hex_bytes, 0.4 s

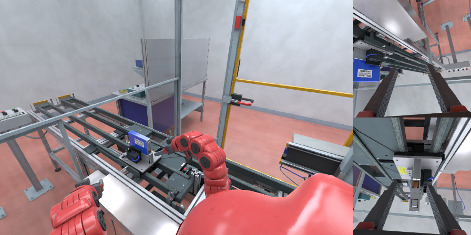R -77 511 624, -57 65 50, -65 1 -76, 58. L -303 465 378, -38 57 73, -89 0 -46, 58. Head -55 27. Camera 698, 0 46 89, 100 0 0

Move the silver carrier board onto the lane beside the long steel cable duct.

done
